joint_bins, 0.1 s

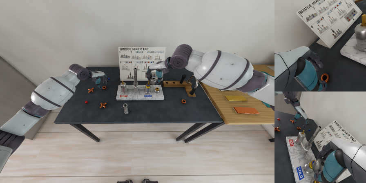R joints 92 53 -71 116 63 -61 24, 688 -116 966, 1 1 -100, 77 63 1, 39, tips 21 27 153, 33 87 155, 9 87 154. L joints 58 49 -35 99 50 -62 10, 773 302 834, 3 -1 -100, -94 35 -3, 46, tips 21 -24 153, 34 -91 155, 9 -91 154. Torso joints 458. Base. Head 0 50. Camera 205 0 1411, 64 0 -77, 0 -100 0

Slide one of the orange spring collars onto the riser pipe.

127 125 127 125 126 129 128 52 128 128 128 128 128 128 128 128 128 128 128 128 128 128 128 128 99 128 128 128 128 128 128 128 128 128 128 128 128 128 128 128
